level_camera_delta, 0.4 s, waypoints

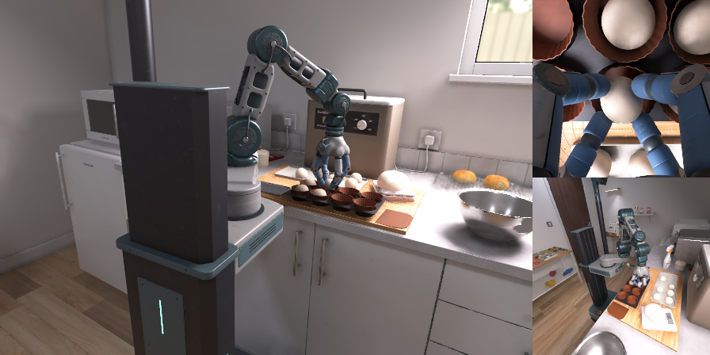R 227 359 1085, 0 100 0, -23 0 97, 37, tips 0 -27 157, 27 0 158, 0 29 157, -27 0 157. Base. Camera 1281, 1 31 95, 100 -2 0

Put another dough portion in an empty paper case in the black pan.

R506486517500500500518t500489500i513500500m500511500r489500500
